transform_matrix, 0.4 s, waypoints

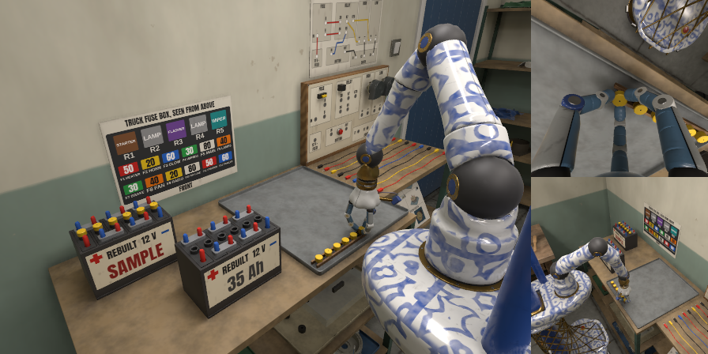R 399 -160 35, 0 0 -100, -1 100 0, 17, tips 0 -16 145, 15 8 146, -14 9 146. Base. Camera -104 615 666, 71 -55 -45, -63 -77 -4
matrix: -1.000 -0.009 -0.002 0.399 -0.009 1.000 0.004 -0.160 0.002 0.004 -1.000 0.035; gripper: 0.017; thumb: 0.000 -0.016 0.145; index: 0.015 0.008 0.146; middle: -0.014 0.009 0.146
base: 0.000 0.000 0.000

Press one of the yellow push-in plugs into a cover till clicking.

matrix: -1.000 -0.009 -0.002 0.400 -0.009 1.000 0.004 -0.156 0.002 0.004 -1.000 0.080; gripper: 0.003; thumb: 0.000 -0.004 0.139; index: -0.002 -0.001 0.136; middle: 0.002 -0.001 0.136
